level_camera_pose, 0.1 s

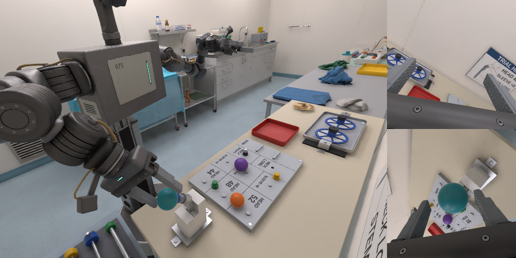R -87 320 268, 62 78 3, -78 62 6, 70. L 255 112 964, 73 7 -68, -62 -35 -70, 110. Base. Camera 489, -4 50 86, 100 7 0
R478580317562578503422562506070 L564528491573507432438465430110 B500500500

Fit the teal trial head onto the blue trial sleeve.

R474572317562578503422562505073
